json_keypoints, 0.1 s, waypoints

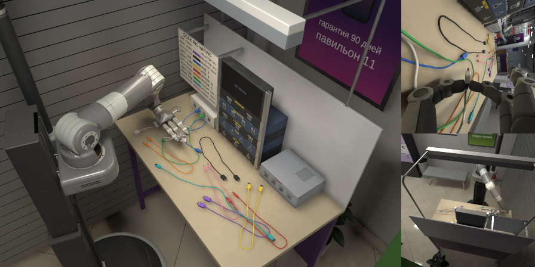R 502 274 57, 34 -80 -49, -9 -55 83, 5, tips 0 -17 158, 30 95 177, 0 11 160, -30 96 176. Camera 146 -994 1338, 25 68 -69, 94 -35 0
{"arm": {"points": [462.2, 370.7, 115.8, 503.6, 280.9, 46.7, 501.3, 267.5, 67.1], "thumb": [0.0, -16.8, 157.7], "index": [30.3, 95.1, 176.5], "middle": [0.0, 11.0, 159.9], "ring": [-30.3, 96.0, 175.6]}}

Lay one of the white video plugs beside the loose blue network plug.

{"arm": {"points": [465.5, 364.3, 120.0, 499.7, 284.1, 36.9, 497.0, 270.5, 51.3], "thumb": [0.0, -9.7, 154.2], "index": [30.3, 95.0, 176.6], "middle": [0.0, -1.4, 152.5], "ring": [-30.3, 94.7, 176.0]}}
